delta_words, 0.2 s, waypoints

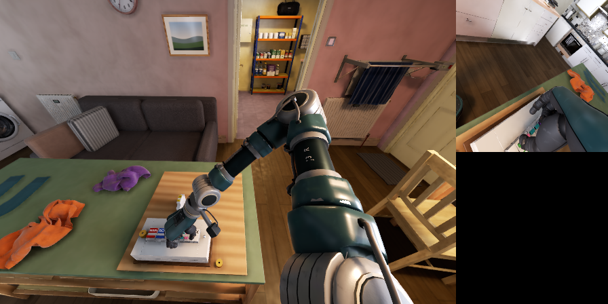R -151 552 212, 0 100 1, -90 0 -44, 24, tips 15 20 124, 16 75 126, 6 44 74, -10 40 66, -22 39 59. Base. Camera 1491, 0 62 78, 100 0 0

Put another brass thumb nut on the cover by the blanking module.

R right 14 down 1 near 4 ccw 11 close 1t500500500i500500500m500500499r500500499l500500499 B500500500
